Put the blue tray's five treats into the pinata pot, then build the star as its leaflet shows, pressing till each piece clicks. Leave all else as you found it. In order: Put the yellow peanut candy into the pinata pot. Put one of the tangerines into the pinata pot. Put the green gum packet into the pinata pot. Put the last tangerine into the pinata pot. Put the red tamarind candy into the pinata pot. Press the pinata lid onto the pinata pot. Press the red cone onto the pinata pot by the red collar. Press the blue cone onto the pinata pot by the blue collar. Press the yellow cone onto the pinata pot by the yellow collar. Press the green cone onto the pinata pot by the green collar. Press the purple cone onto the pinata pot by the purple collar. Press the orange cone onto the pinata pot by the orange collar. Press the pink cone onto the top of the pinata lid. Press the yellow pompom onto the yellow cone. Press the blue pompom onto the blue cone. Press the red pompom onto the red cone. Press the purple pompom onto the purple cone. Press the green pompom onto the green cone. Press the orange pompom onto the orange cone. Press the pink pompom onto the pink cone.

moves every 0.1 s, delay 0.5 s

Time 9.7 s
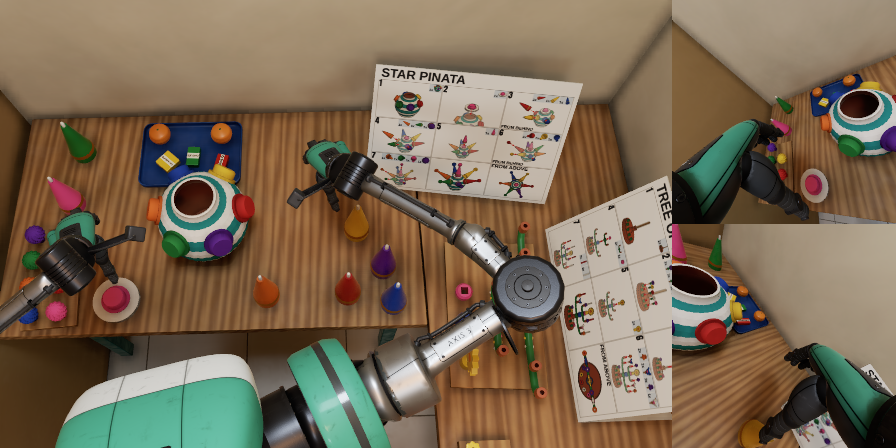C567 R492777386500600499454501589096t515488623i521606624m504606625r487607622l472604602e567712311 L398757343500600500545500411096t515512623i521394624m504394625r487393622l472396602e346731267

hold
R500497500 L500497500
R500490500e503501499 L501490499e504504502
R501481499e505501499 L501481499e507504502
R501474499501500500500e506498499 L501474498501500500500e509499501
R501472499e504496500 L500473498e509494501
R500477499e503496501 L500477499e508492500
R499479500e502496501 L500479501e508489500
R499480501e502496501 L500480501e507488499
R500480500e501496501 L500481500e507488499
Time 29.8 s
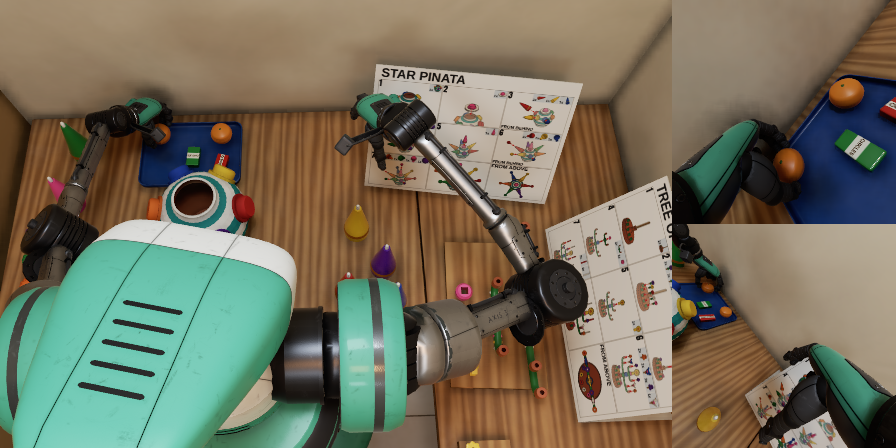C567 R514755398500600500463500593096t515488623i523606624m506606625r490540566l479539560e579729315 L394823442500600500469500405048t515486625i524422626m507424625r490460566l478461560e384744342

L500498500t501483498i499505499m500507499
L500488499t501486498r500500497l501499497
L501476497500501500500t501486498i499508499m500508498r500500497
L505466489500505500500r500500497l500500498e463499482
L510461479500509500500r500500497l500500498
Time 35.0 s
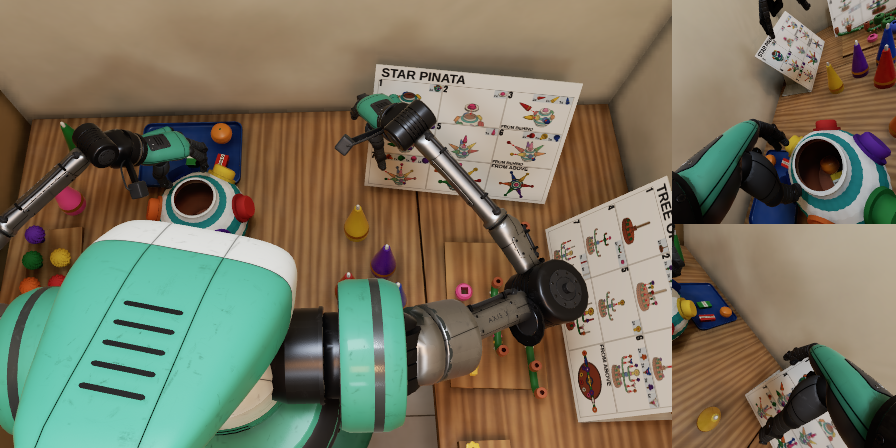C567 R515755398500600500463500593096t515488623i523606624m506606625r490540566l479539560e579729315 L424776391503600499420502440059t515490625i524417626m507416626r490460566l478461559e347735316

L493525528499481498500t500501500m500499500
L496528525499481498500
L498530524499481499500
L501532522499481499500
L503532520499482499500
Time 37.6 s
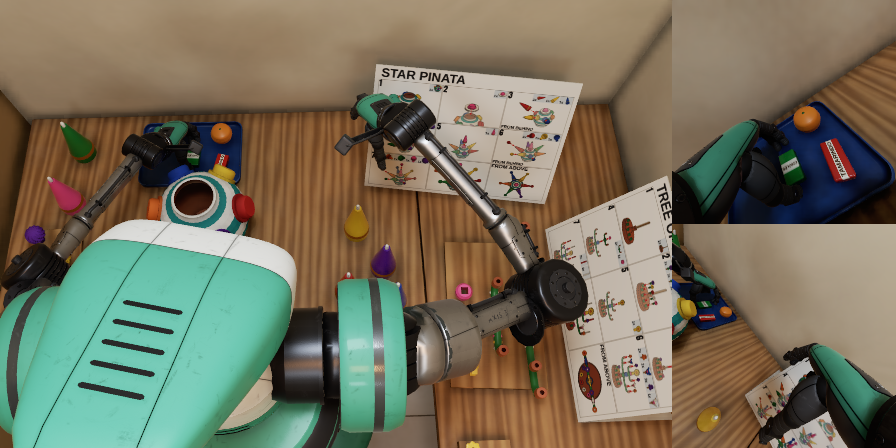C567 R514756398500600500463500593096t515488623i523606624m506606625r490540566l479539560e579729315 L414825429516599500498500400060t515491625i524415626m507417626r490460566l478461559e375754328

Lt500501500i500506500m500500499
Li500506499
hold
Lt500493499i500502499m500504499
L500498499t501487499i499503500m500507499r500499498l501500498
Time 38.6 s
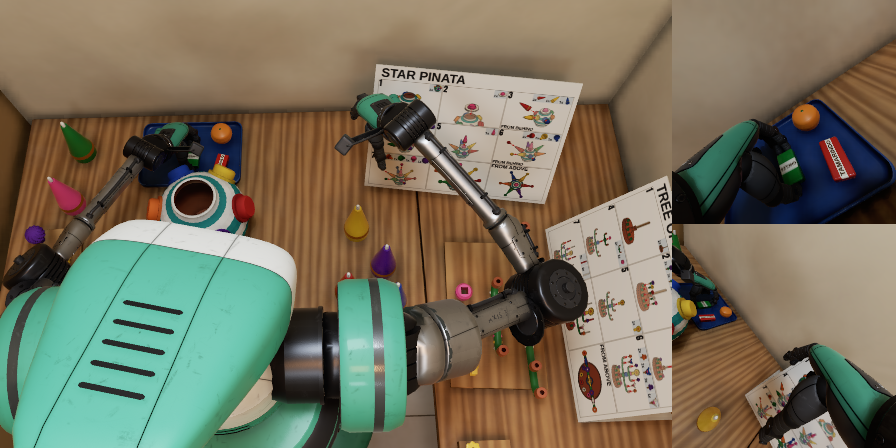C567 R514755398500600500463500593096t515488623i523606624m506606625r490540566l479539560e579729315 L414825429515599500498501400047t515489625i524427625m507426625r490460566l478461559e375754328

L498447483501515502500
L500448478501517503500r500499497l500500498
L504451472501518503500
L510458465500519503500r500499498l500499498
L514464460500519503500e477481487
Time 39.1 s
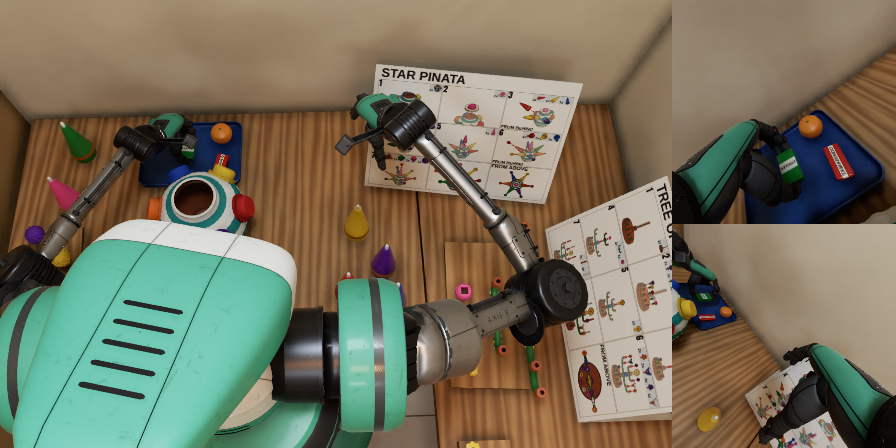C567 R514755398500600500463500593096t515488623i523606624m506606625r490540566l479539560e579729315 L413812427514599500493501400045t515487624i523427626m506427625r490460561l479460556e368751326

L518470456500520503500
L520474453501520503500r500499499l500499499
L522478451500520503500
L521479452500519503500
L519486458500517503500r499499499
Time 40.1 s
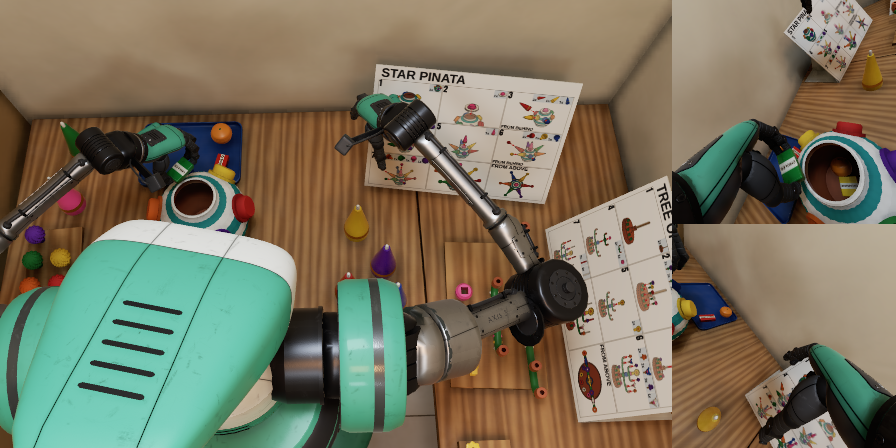C567 R514755398500600500463500593096t515488623i523606624m506606625r490540566l479539560e579729315 L423774391502600500436502423045t515487624i523427626m506427625r490458556l478458551e346735314

hold
hold
hold
L502504501
L503509502
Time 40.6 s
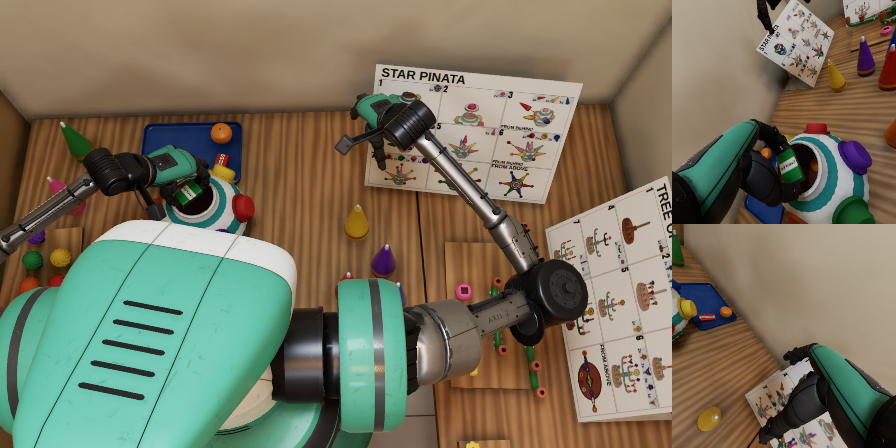C567 R514755398500600500463500593096t515488623i523606624m506606625r490540566l479539560e579729315 L428777381500600501426500433045t515487624i523427626m506427625r490457556l478458551e345735311

L503511502
L502508502t500489499i500505499m500506498
L502504501t500496500i500502500m500502500
Lt500501500i500499500m500499500
Lt500501500i500498500
Lt500501500i500498500m500498500
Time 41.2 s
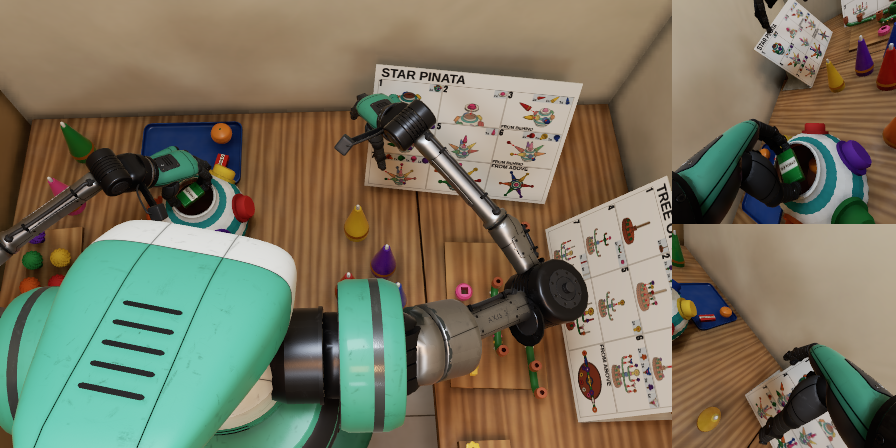C567 R514755398500600500463500593096t515488623i523606624m506606625r490540566l479539560e579729315 L429779381500600500426500433045t515487624i523427626m506427625r490457556l478458551e345736312

L500500500t500502500i500498500m500497500
Lt500505500i500494500m500493500r500501501l500501501
Lt500503500i500493500m500493500r501503503l500500503
Lt500499500i500492500m500494500r500502506l501502505
Li500491500m500495500r500501504l501501503
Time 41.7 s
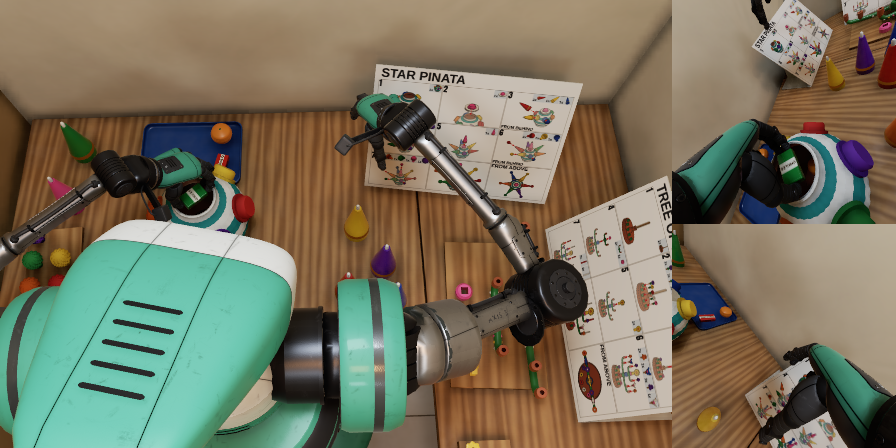C567 R514755398500600500463500593096t515488623i523606624m506606625r490540566l479539560e579729315 L429781382500600500426500433048t515489624i524426626m506426626r490457556l478458551e346737312

L501499501i501491500m500495500r500500503l501502503
L501489505500498500500i501490499m500495500r500500502l501501503
L500480512500496500500t500502500i501489499m500494500r500500502
L498483528500491501500t500501500i500497500m500498500r500500502l500500502
L496494543500486501500t500502500m500499500r500500502
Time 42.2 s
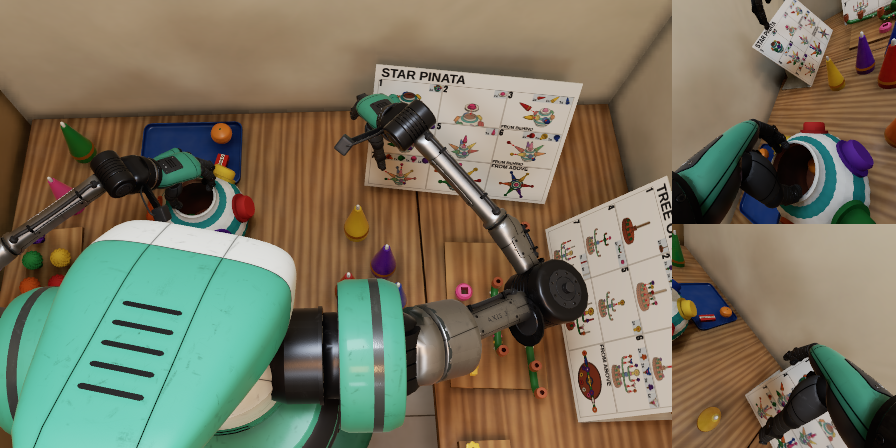C567 R514755398500600500463500593096t515488623i523606624m506606625r490540566l479539560e579729315 L429781382500600500426500433055t515491625i523422626m506420625r490460559l478459554e346737312

L496506553500483501500t500502500r500500502l500500501
L496513556500482501500t500502500m500499500
L498520555500484500500
L500526552501486500500t500501500e529508525
L502533548501489500500
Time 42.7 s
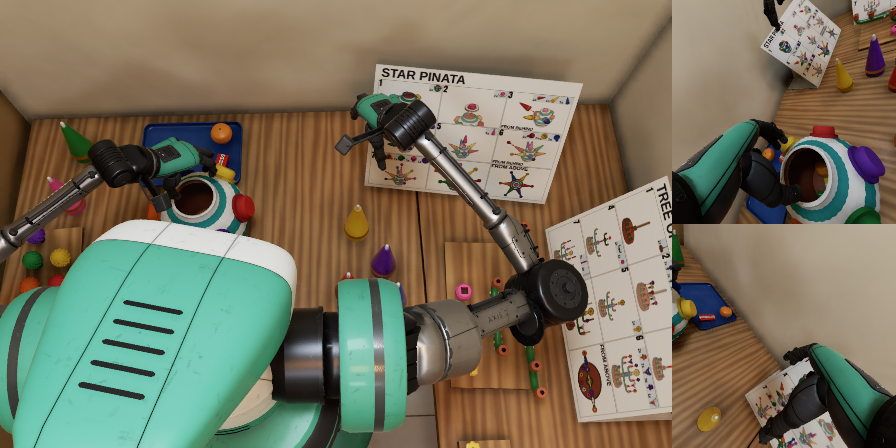C567 R515755398500600500463500593096t515488623i523606624m506606625r490540566l479539560e579729315 L429775387500600500430500429064t515491625i524411625m506413625r490460564l479461559e348737316

L503536546502491500500
L504539544502492500500
L504539542502492500500
L504534537502493500500
L503528531502494500500
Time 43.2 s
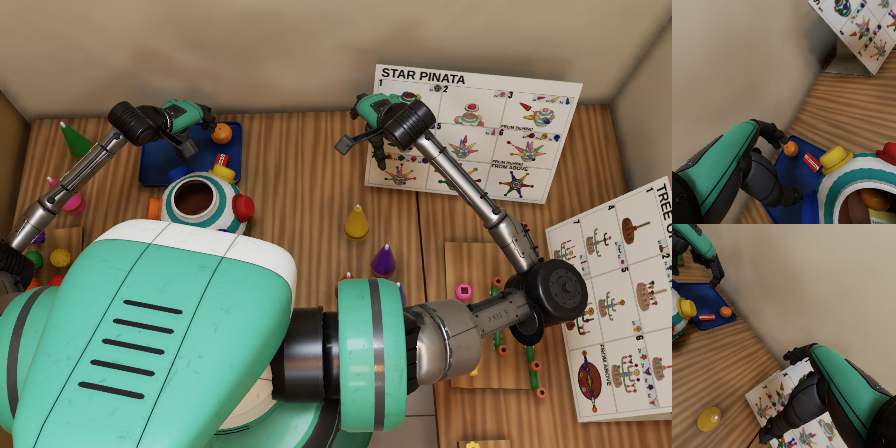C567 R514755398500600500463500593096t515488623i523606624m506606625r490540566l479539560e579729315 L428783414500600498452498412066t515493625i524413625m506413625r490460566l479461560e362742329

L502520522502496500500
L501514515501497501500
L499507508
hold
L499501500501500500500
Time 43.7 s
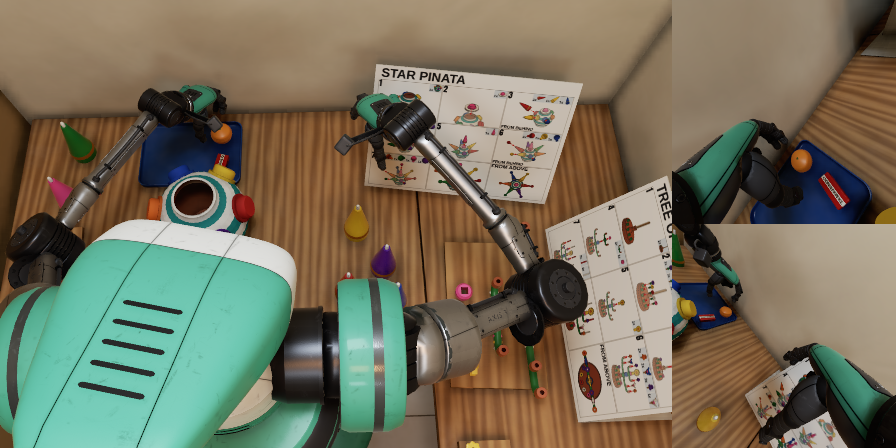C567 R514755398500600500463500593096t515488623i523606624m506606625r490540566l479539560e579729315 L430801436500600499465499406066t515494625i524413625m506413625r490460566l479461560e380745340

hold
hold
hold
L500506500
L500513499
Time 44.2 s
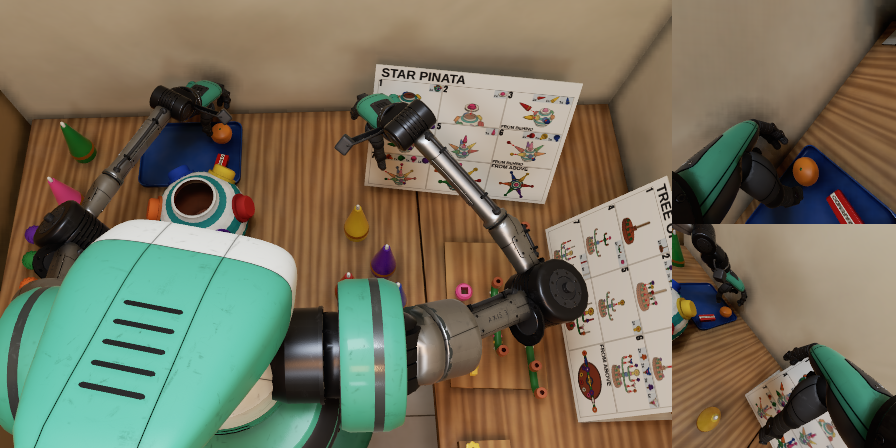C567 R515755398500600500463500593096t515488623i523606624m506606625r490540566l479539560e579729315 L431807443500600499469499405066t515494625i524413625m506413625r490460566l479461560e389744344

L500521499
L499525499
L500525500
L500523500t500498500i500503500m500503500
L500517500t500496500i500505500m500505500
L500512499t500496500i500505500m500505500
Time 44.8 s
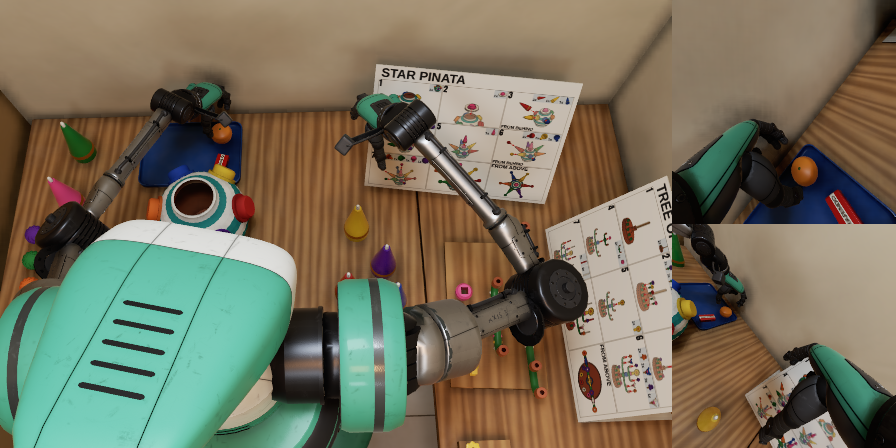C567 R514755398500600500463500593096t515488623i523606624m506606625r490540566l479539560e579729315 L431810443500600500469500405066t515494625i524413625m506413625r490460566l479461560e390745344

L500506500t500496500i500505500m500505500
Lt500496500i500505500m500505500
Lt500496500i500505500m500505500
Lt500496500i500505500m500505500
Lt500496500i500505500m500505500
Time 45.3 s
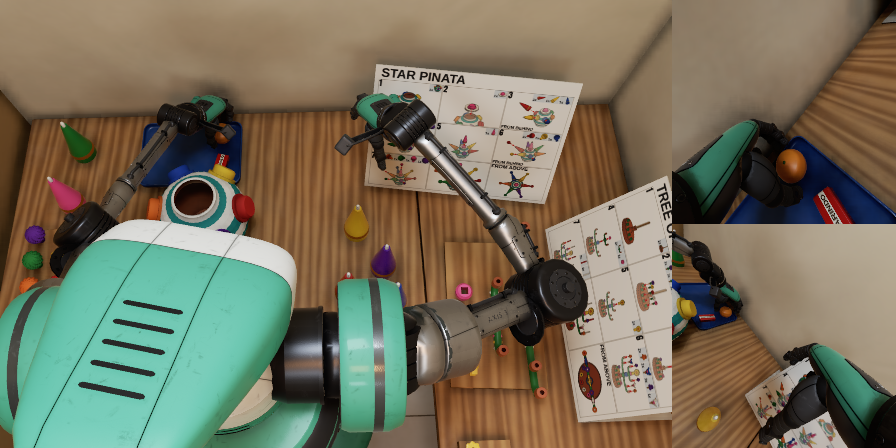C567 R515755398500600500463500593096t515488623i523606624m506606625r490540566l479539560e579729315 L431822443500600500469500405062t515492625i524416625m506415625r490460566l479461560e397746344

Lt500496500i500505500m500504500
Lt500501500i500499500m500501500
Lt500495500i500502500m500501500
Lt501489498i499504499m500503499r500499498l500500498
Lt501485498i499507499m500505499r500500497l501500497
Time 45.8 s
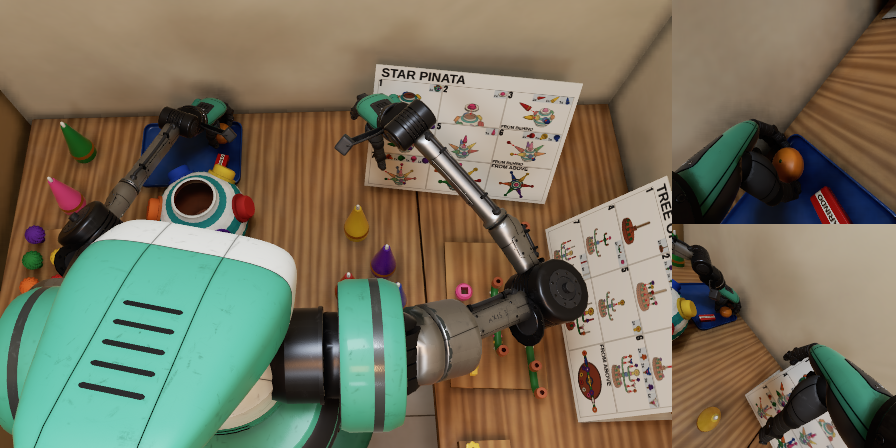C567 R514755398500600500463500593096t515488623i523606624m506606625r490540566l479539560e579729315 L431824443500600500469500405048t515486625i524423625m506423625r490460566l479461560e399746344

Lt501487498r500500497
Lt500487498i499509498m500508498r500500497l501499497
L500499500r500500497
Li499508499r500500497l500500498
Lr500500497l500500498
hold
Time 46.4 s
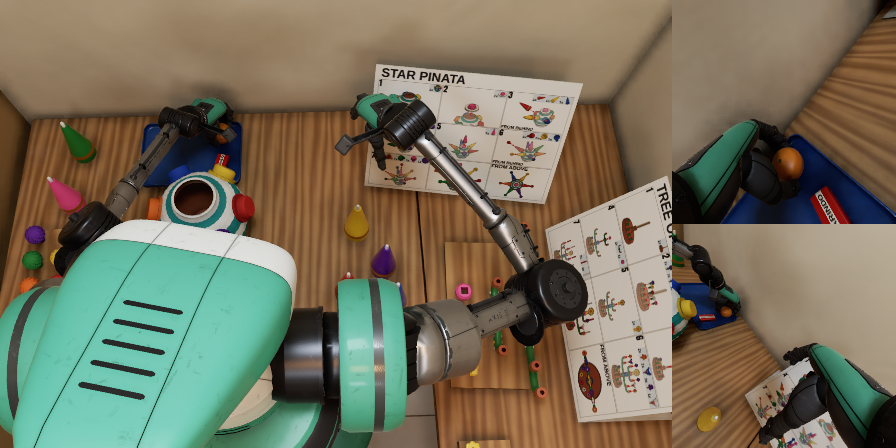C567 R514755398500600500463500593096t515488623i523606624m506606625r490540566l479539560e579729315 L431824443500600500469500405043t515483624i524425625m506425625r490460564l479461558e399746344

L500499500m500506499r500499498l500499498
hold
L500492499
L500481498i500507499r499499499l500499499
L500469493500503500500
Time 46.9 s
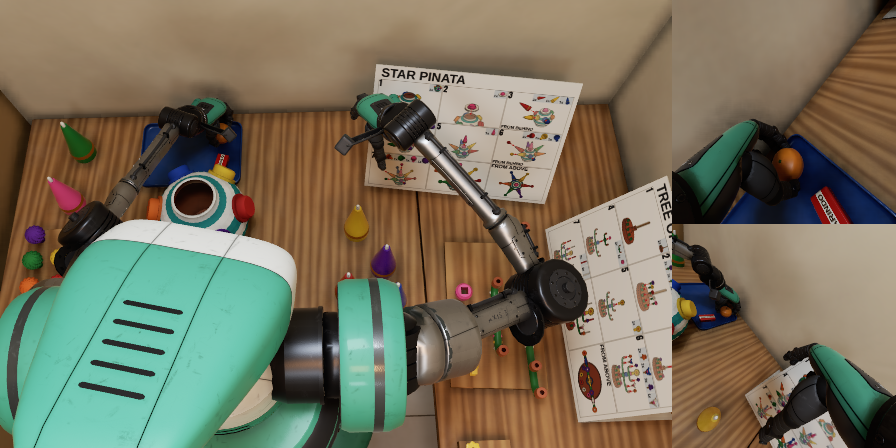C567 R514755398500600500463500593096t515488623i523606624m506606625r490540566l479539560e579729315 L430823443500600500469500405042t515484624i523426625m506426625r490460559l479460554e399746345

L500461482500507500500e458501488
L499457471500510500500r500499499
L498457463500513500500
L499458460500515500500
L499458458500515500500
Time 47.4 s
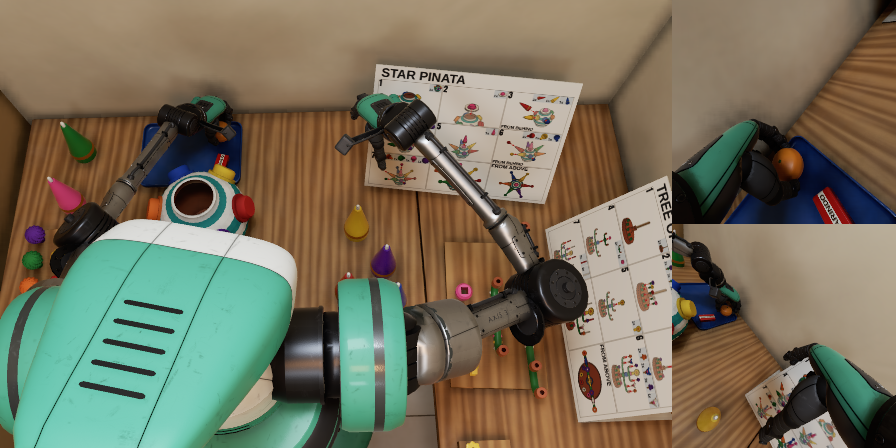C567 R515756398500600500463500593096t515488623i523606624m506606625r490540566l479539560e579729315 L431820443500600500469500405042t515484624i524426625m506426625r490459557l478459552e396746344

L499459457500516500500
L499461456499516500500
L499465454499517500500
L499467452498518500500
L499470450498520500500
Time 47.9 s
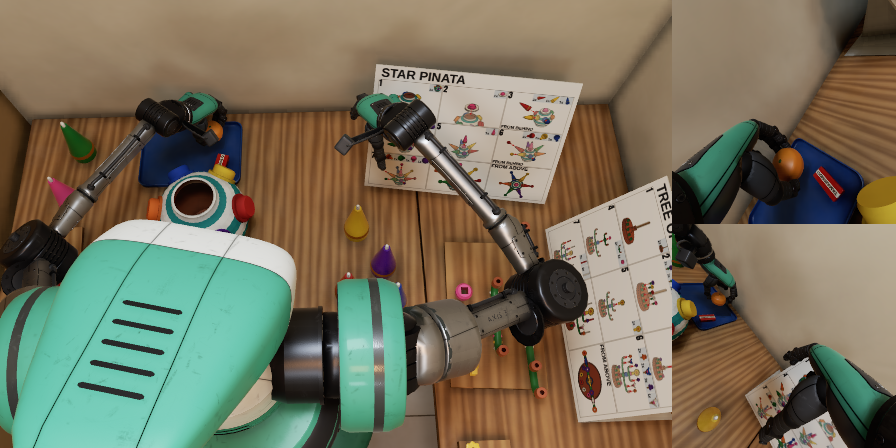C567 R514755398500600500463500593096t515488623i523606624m506606625r490540566l479539560e579729315 L430799429499600502453502412042t515484624i524426626m506426625r490458556l478459551e373746335

L499473448497520500500
L499480450497519500500t502487498m500507498r500499499e477483481
L499488455497517499500
L500500467498513499500
L500511482
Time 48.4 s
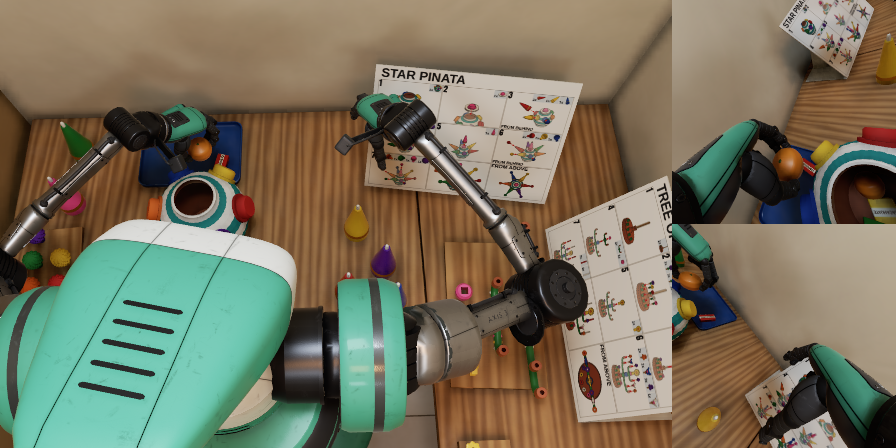C567 R514755398500600500463500593096t515488623i523606624m506606625r490540566l479539560e579729315 L429780406499600503431502428042t515484624i524426626m506426625r490458556l478459551e356741325

L500514494499503500500
L500508500
hold
hold
hold
